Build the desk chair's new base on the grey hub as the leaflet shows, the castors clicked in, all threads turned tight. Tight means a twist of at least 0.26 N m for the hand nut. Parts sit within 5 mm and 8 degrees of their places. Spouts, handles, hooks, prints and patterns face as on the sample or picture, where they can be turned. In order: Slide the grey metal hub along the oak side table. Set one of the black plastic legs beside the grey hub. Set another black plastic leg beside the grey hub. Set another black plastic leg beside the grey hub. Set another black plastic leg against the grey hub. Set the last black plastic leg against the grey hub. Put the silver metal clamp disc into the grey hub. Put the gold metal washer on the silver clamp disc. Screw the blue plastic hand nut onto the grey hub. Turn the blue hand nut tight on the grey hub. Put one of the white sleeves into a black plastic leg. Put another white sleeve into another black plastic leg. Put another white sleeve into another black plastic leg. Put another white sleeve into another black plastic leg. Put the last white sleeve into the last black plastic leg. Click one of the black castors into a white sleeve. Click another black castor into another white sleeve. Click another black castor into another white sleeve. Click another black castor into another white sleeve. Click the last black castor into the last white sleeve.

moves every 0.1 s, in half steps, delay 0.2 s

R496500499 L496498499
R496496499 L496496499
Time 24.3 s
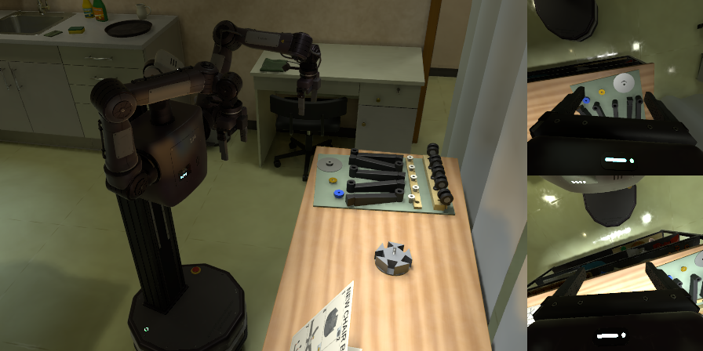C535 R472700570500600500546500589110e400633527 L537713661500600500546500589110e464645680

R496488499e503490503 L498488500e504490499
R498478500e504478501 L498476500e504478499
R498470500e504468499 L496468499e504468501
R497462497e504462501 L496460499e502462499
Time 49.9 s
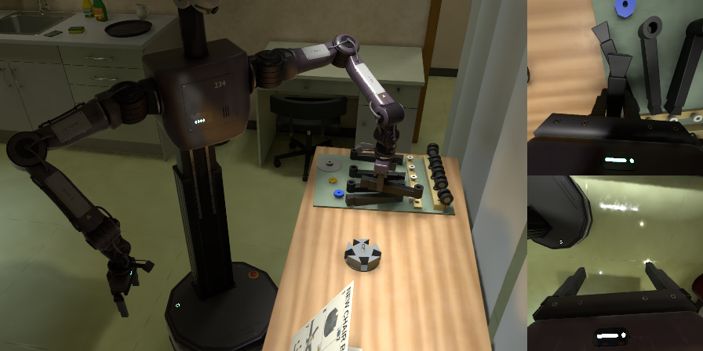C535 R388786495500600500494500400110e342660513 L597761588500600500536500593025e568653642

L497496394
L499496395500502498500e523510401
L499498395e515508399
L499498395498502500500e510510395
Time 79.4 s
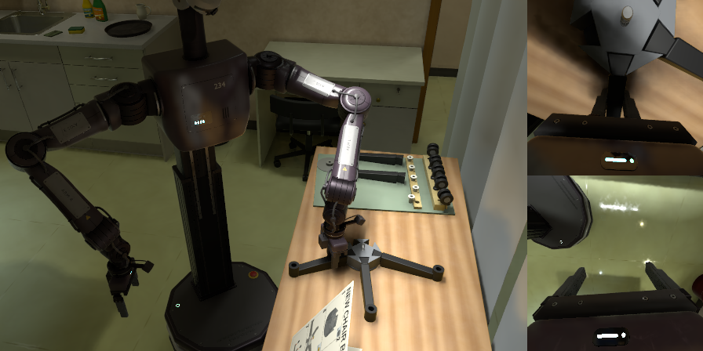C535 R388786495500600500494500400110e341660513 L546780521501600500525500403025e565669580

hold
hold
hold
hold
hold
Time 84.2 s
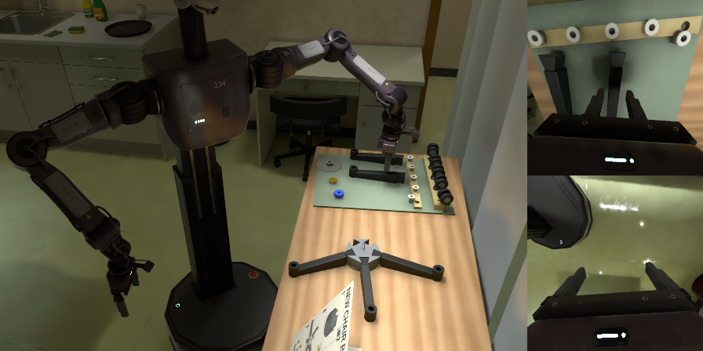C535 R388786495500600500494500400110e342660513 L612765632500600500469500405039e558650658

L500516502
L500528502502500500500
L500538500
L498542500
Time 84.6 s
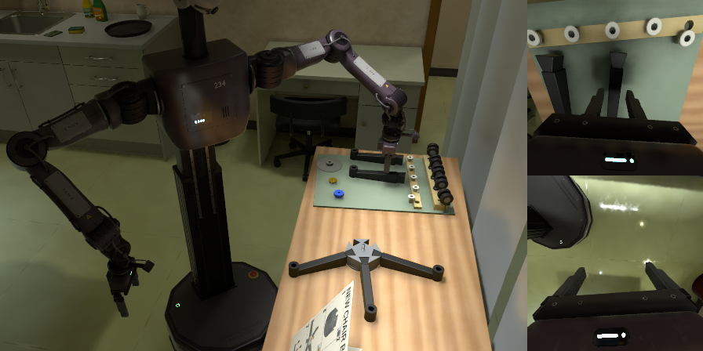C535 R388786495500600500494500400110e342660513 L613769632500600500469500405039e560651656

L498540501
L498530501
L498518501
hold
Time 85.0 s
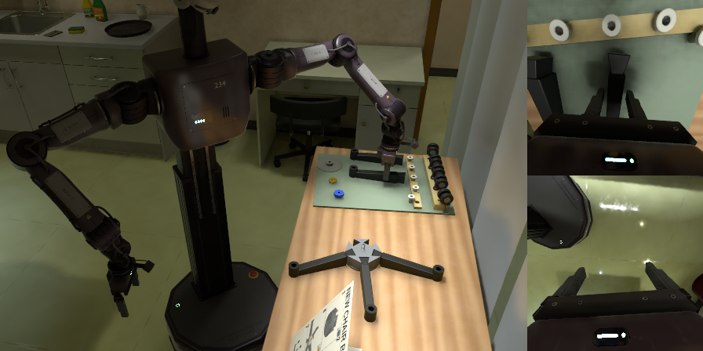C535 R389786495500600500494500400110e342660513 L613777632500600501469501405039e564653650

L498500501
hold
L498498501500500500461
L498498501
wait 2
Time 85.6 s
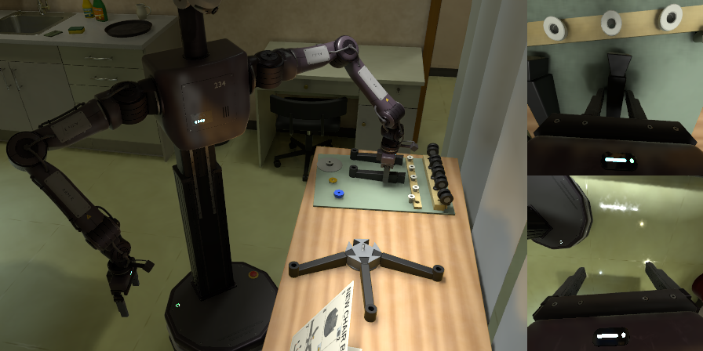C535 R388786495500600500494500400110e342660513 L613778632500600501469500405039e564653649

hold
hold
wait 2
L498484500
L495470497
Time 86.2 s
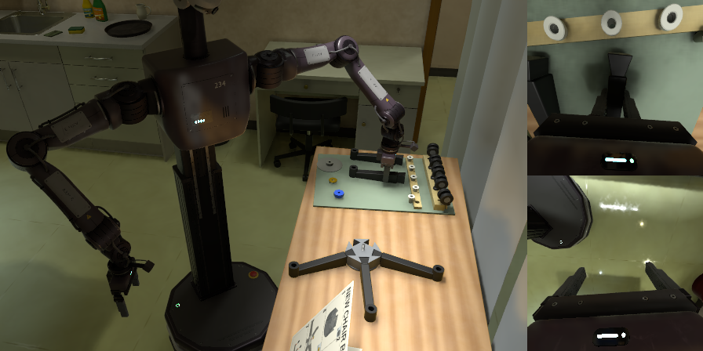C535 R388786495500600500494500400110e342660513 L613778632500600501469500405025e564653649

L478458474500508500500
L460454445500516500500
L449460425500520500500
L442470418500520500500
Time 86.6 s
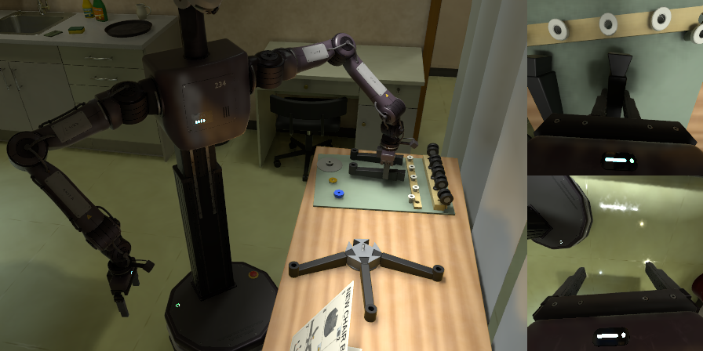C535 R389786495500600500494500400110e342660513 L610772628500600500465500406025e561651655

L439480413500520500500
L439484413500522502500
L437488412500522502500
L437492414500520500500
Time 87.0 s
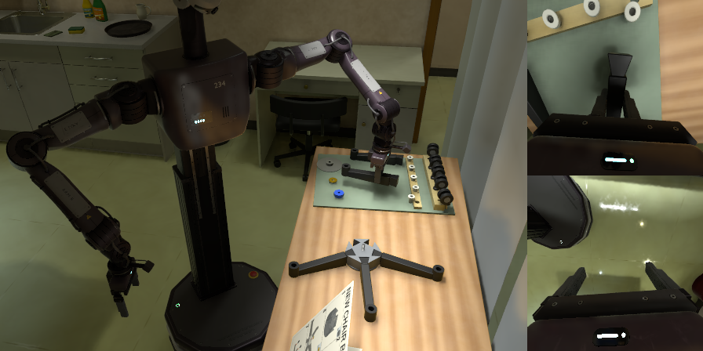C535 R388786495500600500494500400110e342660513 L597767609501600501451501413025e561650654

L437496412500522500500
L437496412500522502500
L439498413500522502500
L439498413500522502500
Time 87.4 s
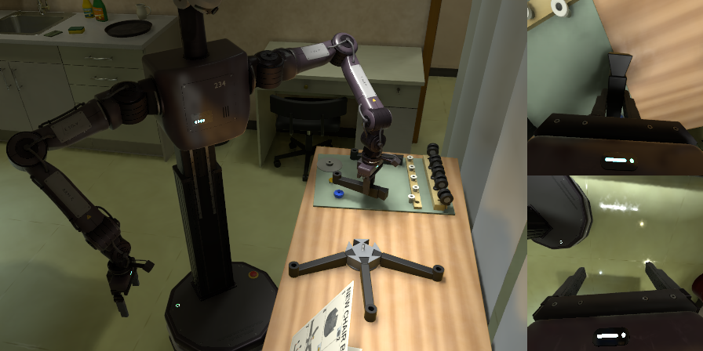C535 R388786495500600500494500400110e342660513 L584765590500600500437501422025e566652646

L437498412500520500500
L439498415500520500500
L441498415500522500500e523510415
L444500420500520500500
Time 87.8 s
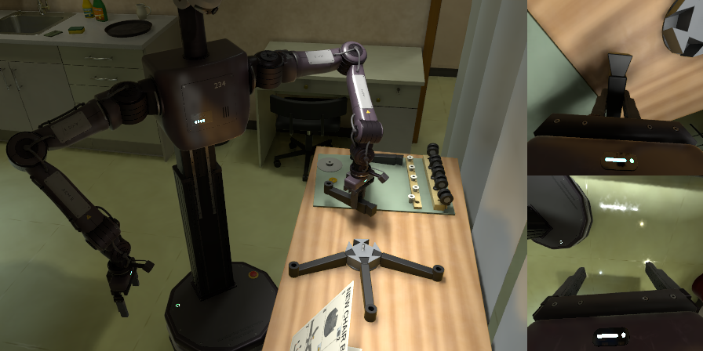C535 R388786495500600500494500400110e342660513 L570766571500600501425501434025e572656631

L455504433500516500500
L463508452500512502500
L475506469500508502500
L485504484500506500500
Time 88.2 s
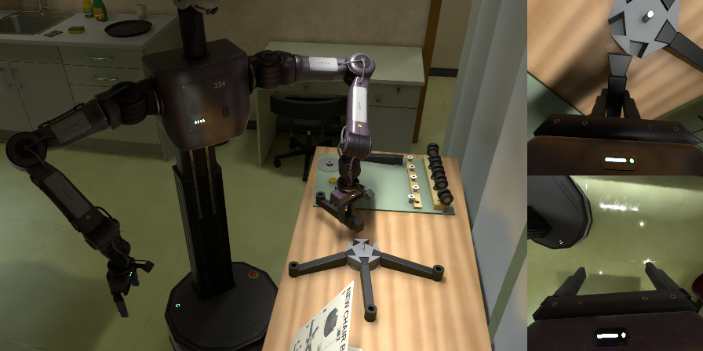C535 R388786494500600500494500400110e342660513 L559767555500600501417501445025e574659615

L493502494
hold
hold
hold
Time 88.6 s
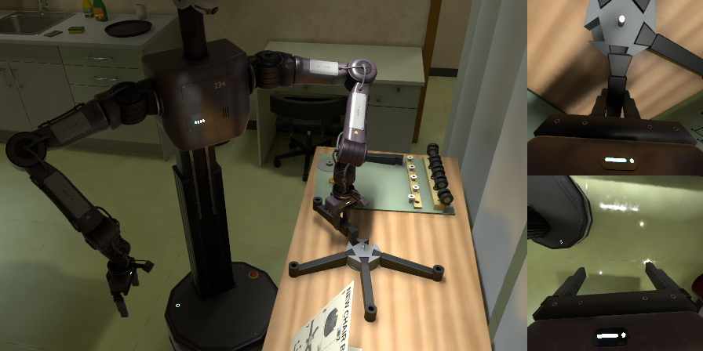C535 R388786495500600500494500400110e342660513 L556768551500600501415500448025e574660611

hold
hold
L501498504
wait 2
L500498502
hold
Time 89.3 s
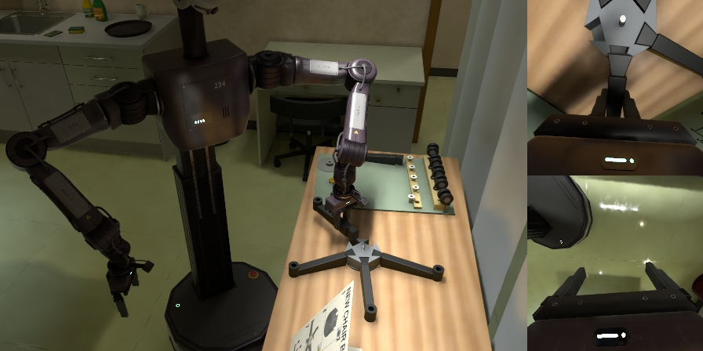C535 R388786495500600500494500400110e342660513 L557768551500600501415501448025e574660612

hold
hold
L500498502
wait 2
L503498497
L506500491498500500500
L504502493
L503506497
L500510500
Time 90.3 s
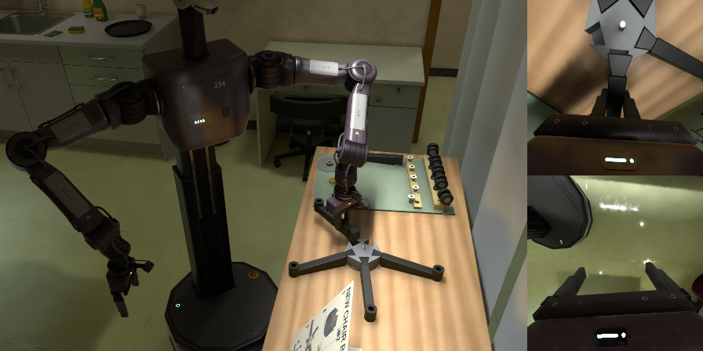C535 R388786495500600500494500400110e342660513 L558768549500600500415500448025e574660611

L500514502
L500514502
L500516502
L500522502
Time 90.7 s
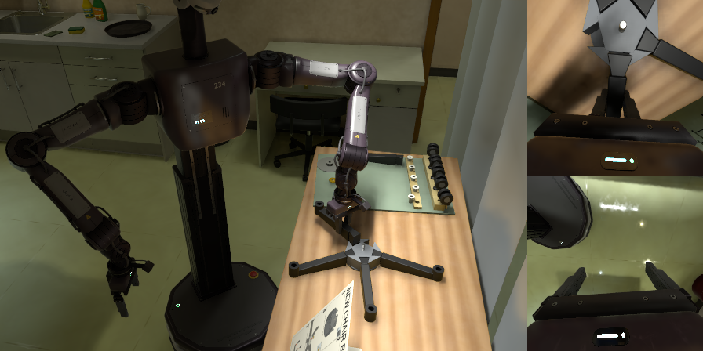C535 R388786495500600500494500400110e342660513 L558772549500600500415500448025e574661610

L500526502
L500526500
L500524502
L500518502
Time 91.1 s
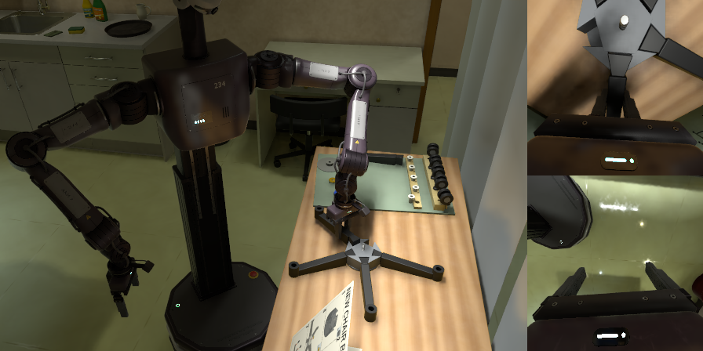C535 R388786495500600500494500400110e342660513 L558778549500600500415500448025e573664607

L500510502
hold
L500500502
hold
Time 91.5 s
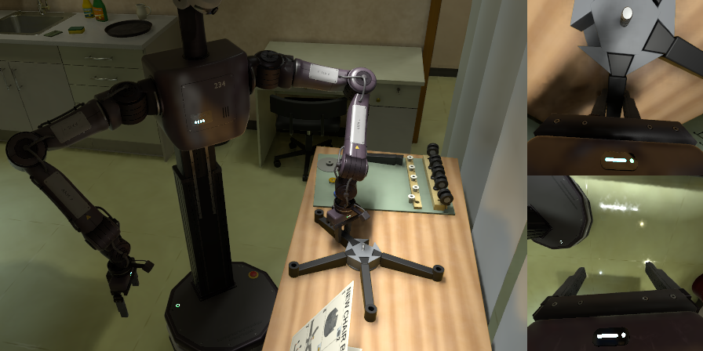C535 R388786495500600500494500400110e342660513 L558781549500600500415500448025e573665606

hold
L500500502498500500514
hold
hold
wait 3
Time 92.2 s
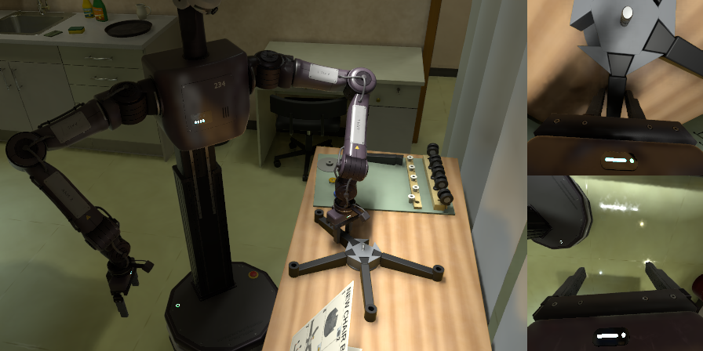C535 R388786495500600500494500400110e342660513 L558781549500600500415500448039e573665606

L500484500
L500468502
L505450514500496500500
L515440532500492500500
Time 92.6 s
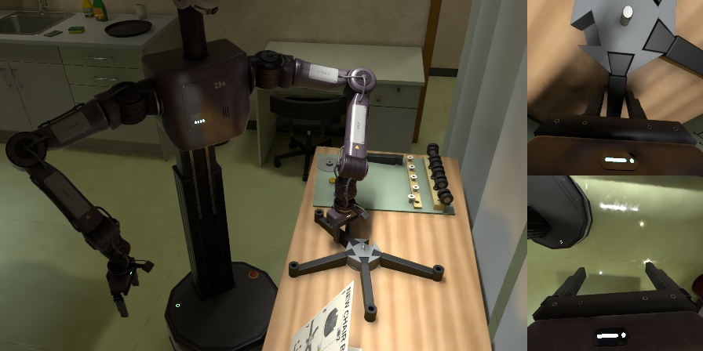C535 R388786495500600500494500400110e342660513 L558778549500600500415500448039e573664608

L529446559500488500500
L540460580500484500500
L547476592500484500500
L548488596500484500500
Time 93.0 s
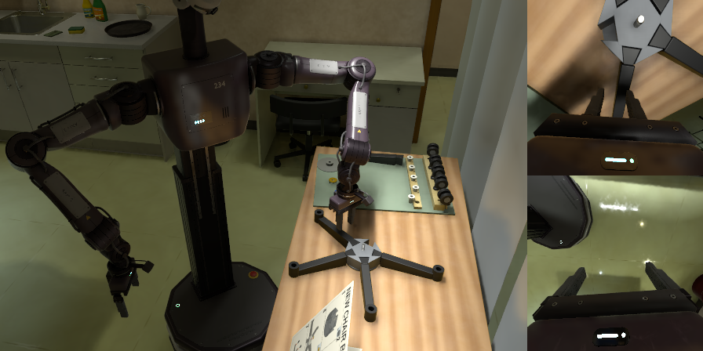C535 R388786495500600500494500400110e342660513 L563767558500600500419500442039e573658624

L548496598500484500500
L548498596500484500500
L548500596502484500500
L548500596500484500500e468488562
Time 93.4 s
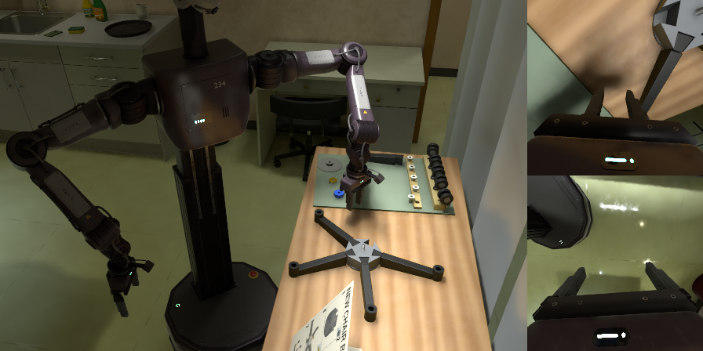C535 R388786495500600500494500400110e342660513 L574765579500600499427500432039e567653643

Re500506502 L550500597500484500500e465492559
L548498596500484500500
L549498595500484500500
L548500596500484500500
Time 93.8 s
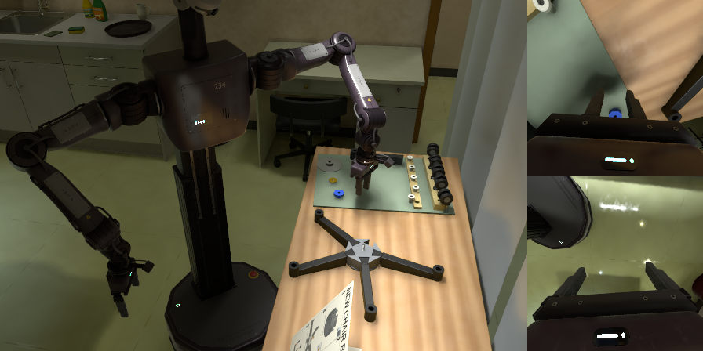C535 R388786495500600500494500400110e341660513 L585765600500600500436500423039e560650656

L548498596500484498500e477492527
L548498596500484498500e477496525
L546500596500484500500e486496515
L548500598502484500500e491498510
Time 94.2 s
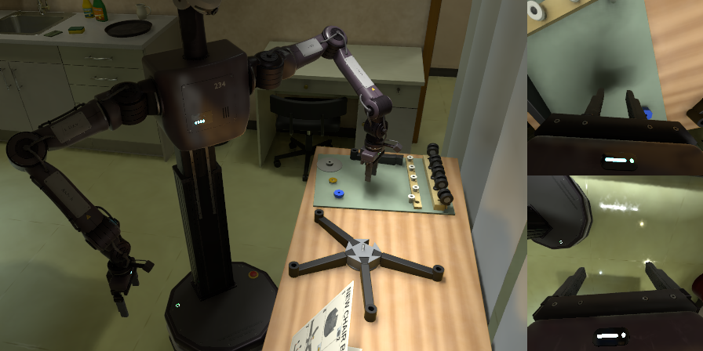C535 R388786495500600500494500400110e342660513 L596765621500600500446500416039e554648663

L549498595500484500500
L547498594500484500500
L545498594500484498500
L542498587500486498500
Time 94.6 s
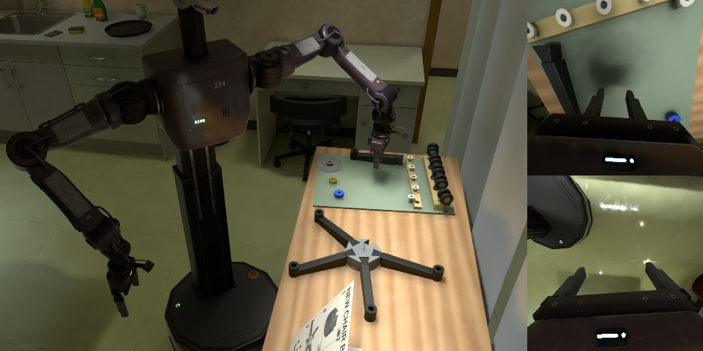C535 R388786495500600500494500400110e342660513 L607765642500600499457499410039e553648663

L535498575500488500500
L529498559500490500500
L519498540
L509498523502496499500
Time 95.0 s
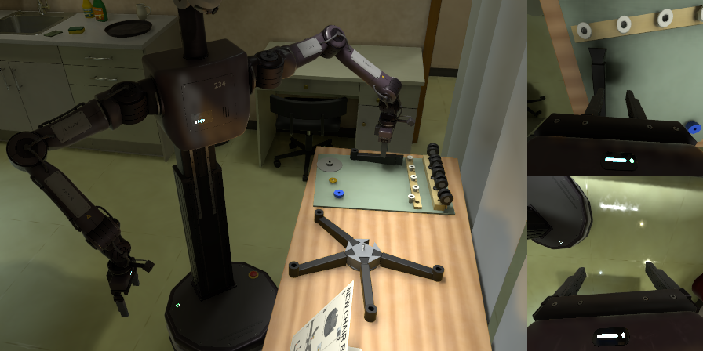C535 R388786495500600500494500400110e342660513 L616765659500600499466499406039e557649660

L503498511
hold
hold
hold
